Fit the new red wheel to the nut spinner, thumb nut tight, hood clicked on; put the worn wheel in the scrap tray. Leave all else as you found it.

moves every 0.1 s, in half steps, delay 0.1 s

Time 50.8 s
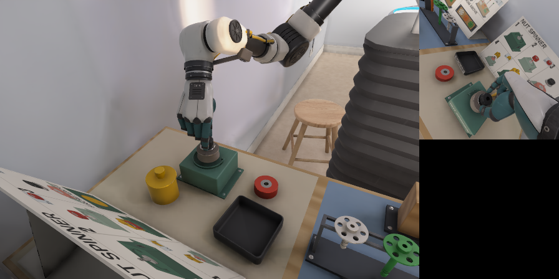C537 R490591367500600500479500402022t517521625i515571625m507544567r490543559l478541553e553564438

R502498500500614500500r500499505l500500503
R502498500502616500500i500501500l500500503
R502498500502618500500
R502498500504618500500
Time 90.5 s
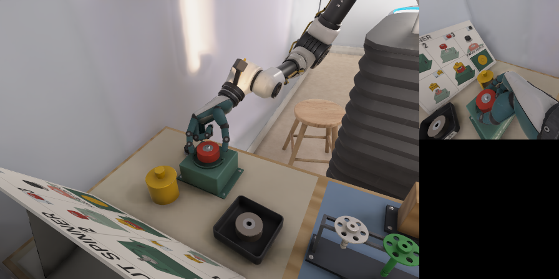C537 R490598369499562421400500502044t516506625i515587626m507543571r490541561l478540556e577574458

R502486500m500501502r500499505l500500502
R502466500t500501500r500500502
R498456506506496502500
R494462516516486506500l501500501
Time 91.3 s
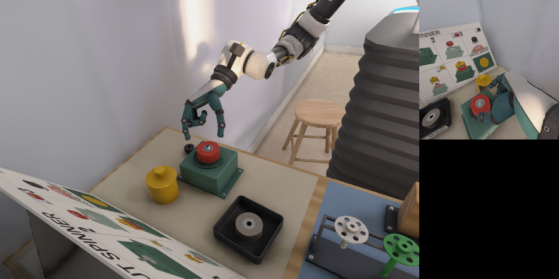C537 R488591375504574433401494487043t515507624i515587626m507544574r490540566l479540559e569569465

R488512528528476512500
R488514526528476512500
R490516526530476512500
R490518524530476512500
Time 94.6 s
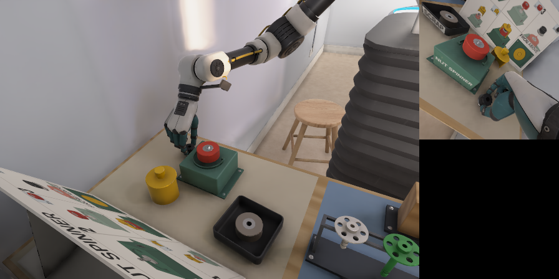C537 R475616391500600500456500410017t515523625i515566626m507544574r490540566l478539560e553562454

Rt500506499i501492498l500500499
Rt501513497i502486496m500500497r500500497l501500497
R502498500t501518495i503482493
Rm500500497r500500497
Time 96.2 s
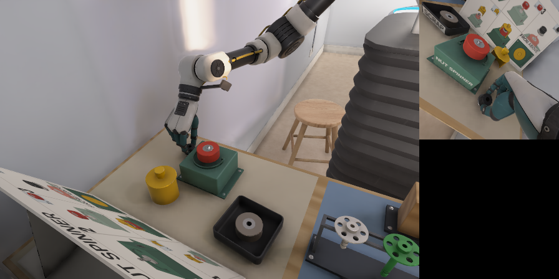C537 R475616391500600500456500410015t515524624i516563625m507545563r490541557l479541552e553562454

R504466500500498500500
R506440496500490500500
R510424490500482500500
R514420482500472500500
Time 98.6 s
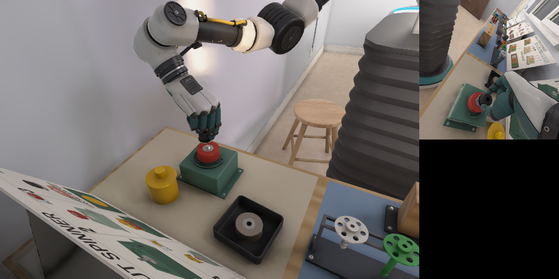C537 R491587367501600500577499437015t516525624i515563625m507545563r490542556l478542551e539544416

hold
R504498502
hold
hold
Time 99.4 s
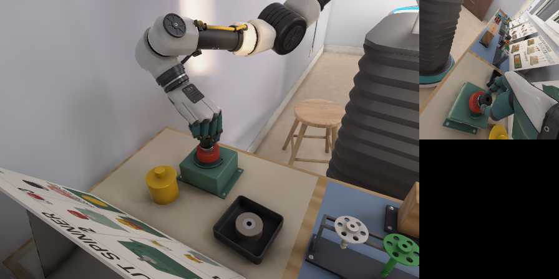C537 R491590367500600500579500438015t515525624i515563625m507545563r490543556l478542551e540544414

R504500500500514502500
R502500502500528500500
R500500502500546500500
R500500502500564500500
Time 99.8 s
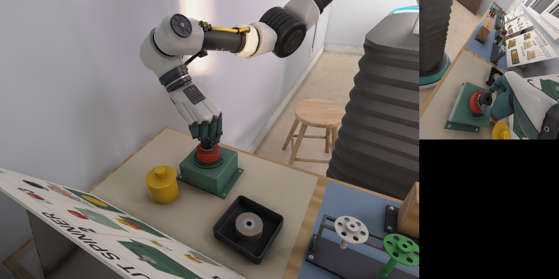C537 R491591367500600500570500428014t514525624i515563626m507545563r490543556l478542551e541547417

R500500502500586500500
R500500502500602500500
R502500502500610500500
R502500502500614500500
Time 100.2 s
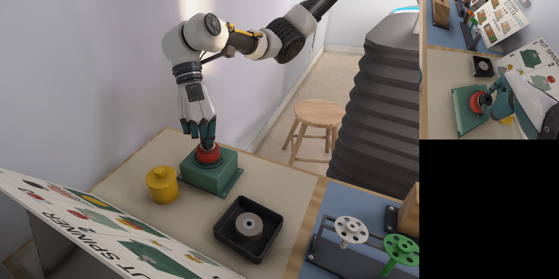C537 R491591367500600501516501401014t514525624i515564626m507545563r490543556l478542551e546557432

R502500502500616500500
R502500502500616502500
R502498502500618502500t503518496
R504498502500618502500
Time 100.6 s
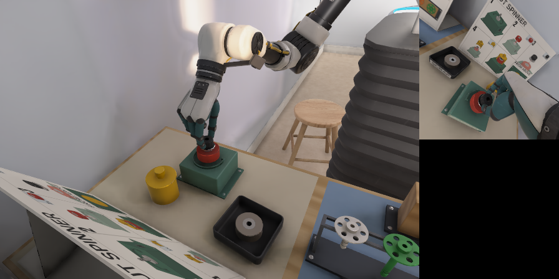C537 R490591367501600500440501420014t513525624i515564626m507545563r490543556l478542551e559568436

R504498502502618500500
R504496502502616500500
R504496502502616500500
R506496502502616500500
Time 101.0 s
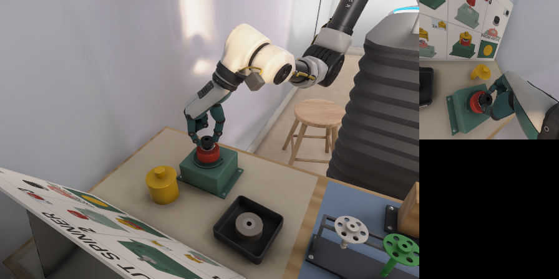C537 R490591367501600499401501489014t514526624i515564626m507545563r490543556l478542551e571572419

R506496500502616500500
R506494500502616500500
R506494500502616500500
R506494500502614500500
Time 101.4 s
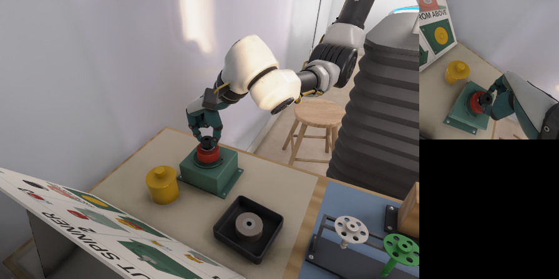C537 R490591368501600499423501564014t514526624i515565626m507545563r490543556l478542551e571565402

R506492500502592500500
R506490500502562500500t503516495
R506490500500532500500
hold
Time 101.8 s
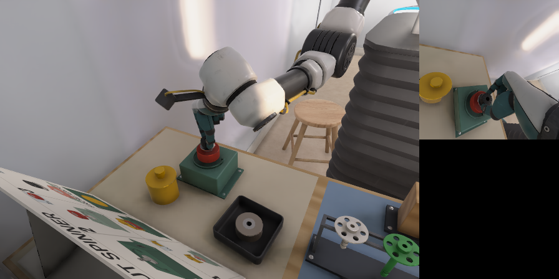C537 R490591368500600500469500595014t515526624i515565626m507545563r490543556l478542551e563553392

R504492498500502500500
hold
hold
R504494498500498500500t501509498i502489497
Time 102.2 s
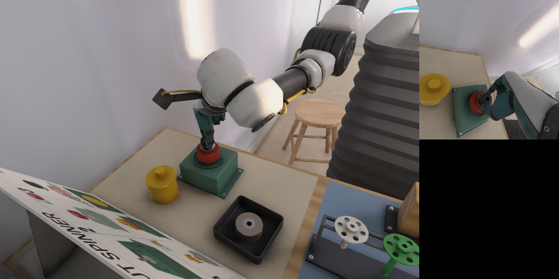C537 R490591368500600500471500596014t516526624i515565626m507545563r490543556l478542551e562552391

R504496498500492500500t500501500i500499500
R504498498500468500500t500498500i500502500
R504498498498442500500t500496500i500503500
R502498500498414500500t499492500i500508499m500500502r500499502l500499501
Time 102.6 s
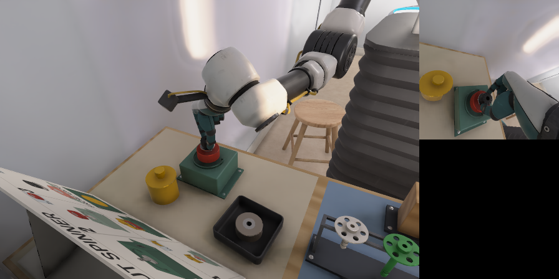C537 R491591367500600500458500591016t516525624i515568626m507545563r490543556l478542551e563554392

R502498500500394500500t499495500m500498504r500497503l500498504
R502496502502384500500t499498500m500500506r500497504l500499503
R502496502500382500500t500501500i501501500m499500506r500499506l501499505
R500496500500382502500i500499500m499500506r500500505
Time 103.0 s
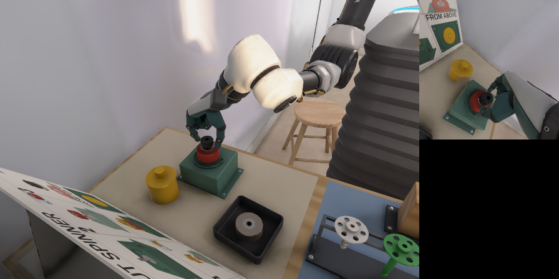C537 R491591367501600500408501538025t515520624i515575625m507544568r490540560l478540554e572566404

R502498500498382502500i500498500m500499505r500499503l500500503
R502498500498382500500m500500502r500500502l500500502
R502496500500382500500m500500502r500500502l500500502
R502496498500382500500
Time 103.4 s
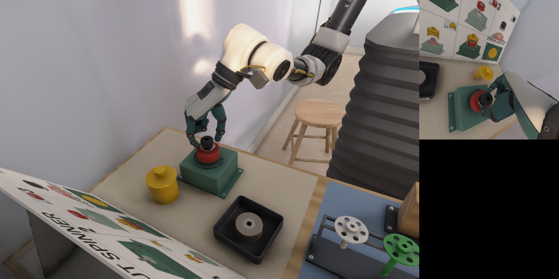C537 R490591367500600501409501458023t515520624i515573625m506544573r490540564l478540558e571572422

R504496498498384498500
R504496498498388498500r500500501l500499501
R502496500498388498500
R502496500500388498500
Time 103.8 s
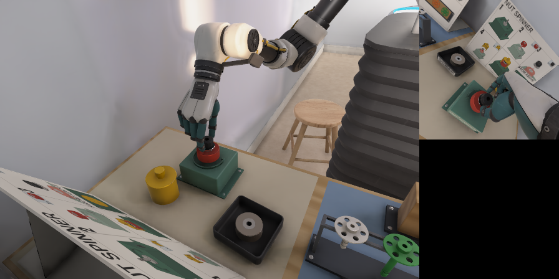C537 R491591367499600501468501405023t515520624i515573625m506544574r490540566l478539559e557567437

R502494500500388498500
R504496500500388498500l501500500
R502496500500390498500
R504494500500398498500
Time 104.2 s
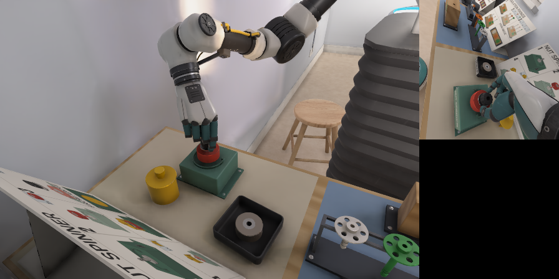C537 R490591367499600501544501410023t515520624i515573625m506544574r490540566l479539560e545556430

R504492500500410498500
R506494502500434498500
R506494502502466498500
hold
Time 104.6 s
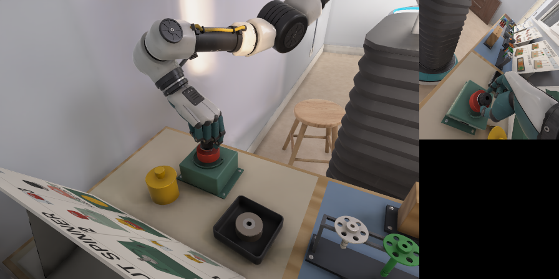C537 R490591367500600499585500447023t515520624i515573625m506544574r490540566l479539560e539542411

hold
hold
hold
hold
R504496500500502502500t500505500i500495500
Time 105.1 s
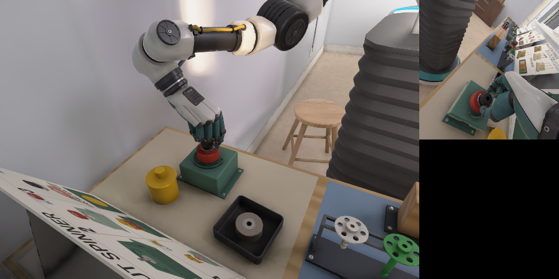C537 R491591367500600500586500448023t515520624i515573625m506544574r490540566l479539560e539540409

R504496500500504502500
R504496502500504500500i500495500
R504494502498504500500t500501500i500494500
R504494500500504500500t500499500
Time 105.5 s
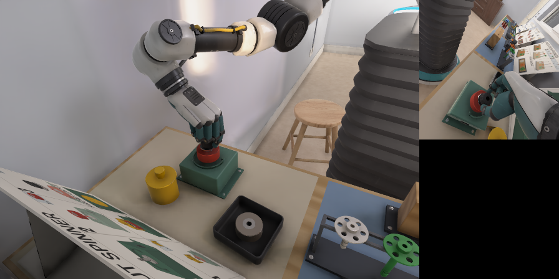C537 R491591367500600500584500446017t515524624i515569626m506544574r490540566l479539560e539541410

R504496500500506500500i500494500
R504496500500508500500t500504499i500496499
R504496502500514500500t500512498i501490497m500500498r500500498l500500498
R502498502500534500500t501518495i502484494m500500497r500500497l500500497
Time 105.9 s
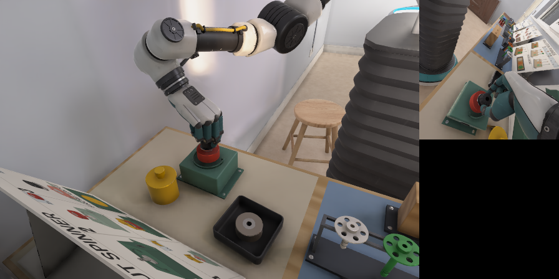C537 R491591367500600500582500442016t515524624i515565626m506544574r490540566l479539560e540542411

R502496502500558502500t502520495i503482494l501500497
R502496502500584502500i503482494m500500497r500500497l501500497
R502496502500600500500m500500497r500500497
R502496502498608500500t503519495m500500497l500500498
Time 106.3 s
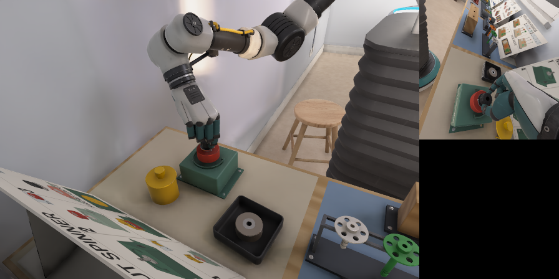C537 R490591367499600501548501412013t514526624i515564625m506544570r490540563l479539556e543552423

R502496502498610500500m500500497r500500497l500500498
R504496500498614500500
R504498500500614500500t505518495m500500497r500500497l500501498
R504496500500616502500
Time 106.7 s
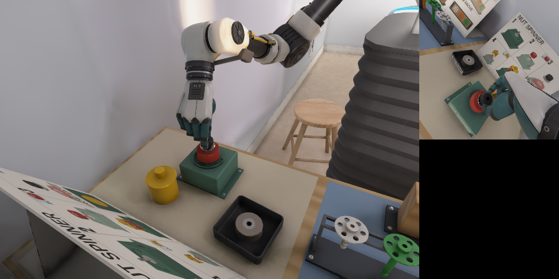C537 R490591367501600500473501404013t513526624i515564625m506544567r491540559l479539554e552563438

R504496500500618502500m500500497r499501498l500501498
R504496500502618502500
R504496500502618500500
R504496500502616500500m500501498r500501499l500501499
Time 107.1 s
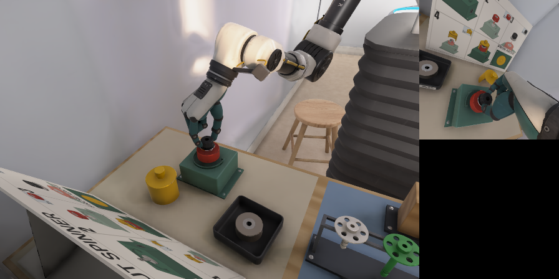C537 R490591367501600500411501455013t514526624i515565625m506544564r490540557l479540552e567572429

R506496500502616500500
R506496498504616500500
R506496498504618500500r500502499l500501500
R506496498502618500500
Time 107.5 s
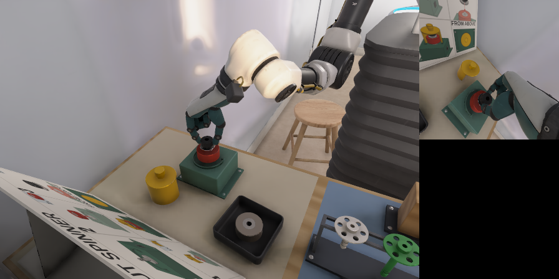C537 R490591368501600499406501534013t515526624i515565625m506545562r490541556l478541551e573570410

R506496498502616500500
R504496498502604500500
R504496498502586500500
R504494498502556498500
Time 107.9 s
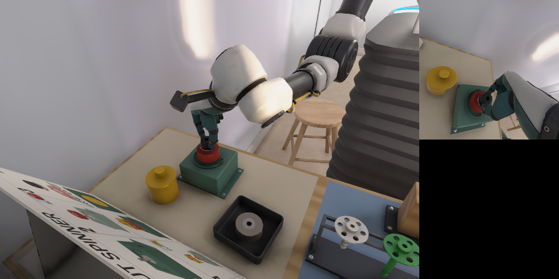C537 R490591368500600499455501589013t514526624i515565625m506545562r490543556l478542551e566558395

hold
hold
R504496498500500500500
hold
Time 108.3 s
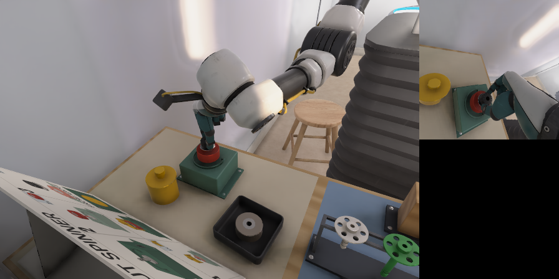C537 R491591368500600500471500596013t515526624i515565625m506545562r490543556l478542551e562552392

hold
R504496498500498500500t503511498i502489497
R504496498500492500500t500502500i500498500
R502496498500468500500t500498500i500502500
R502496498500440500500t500496500i500503500
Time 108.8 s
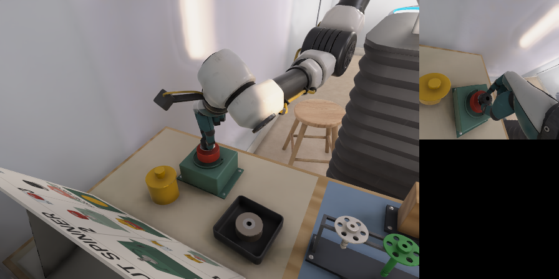C537 R491591368500600500470500595014t515526624i515565626m506545562r490543556l478542551e562552392

R502496498500414500500t500493500i500507500m500500502r500499501l500499501
R504496500500394500500t500495500i501506499m500499506r500497503l500500503
R504498502500384500500t500498500i500505499r500498506l500499504
R502496502500384502500i500501500m500500506r500499504l501498506
